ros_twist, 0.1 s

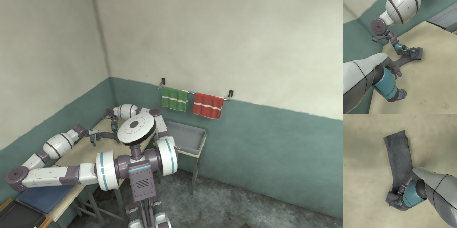R 689 117 838, -82 -25 -51, 48 16 -86, 0, tips 19 44 155, 26 63 155, 6 63 154. L 576 298 921, 0 0 -100, -89 46 0, 44, tips 22 -26 153, 30 -90 155, 6 -91 154. Base. Camera -735 39 2093, 77 -24 -59, -30 -95 1

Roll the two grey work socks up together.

right_twist: {linear: {x: 0.000, y: 0.000, z: 0.000}, angular: {x: 0.00, y: 0.00, z: 0.00}}
right_gripper: {position: 0.000}
right_thumb: {thumb_x: 0.000, thumb_y: 0.000, thumb_z: 0.000}
right_index: {index_x: 0.000, index_y: 0.000, index_z: 0.000}
right_middle: {middle_x: 0.000, middle_y: 0.000, middle_z: 0.000}
left_twist: {linear: {x: 0.000, y: 0.000, z: 0.000}, angular: {x: 0.00, y: 0.00, z: 0.00}}
left_gripper: {position: 0.044}
left_thumb: {thumb_x: 0.000, thumb_y: 0.000, thumb_z: 0.000}
left_index: {index_x: 0.000, index_y: 0.000, index_z: 0.000}
left_middle: {middle_x: 0.000, middle_y: 0.000, middle_z: 0.000}
cmd_vel: {linear: {x: 0.000, y: 0.000}, angular: {z: 0.00}}
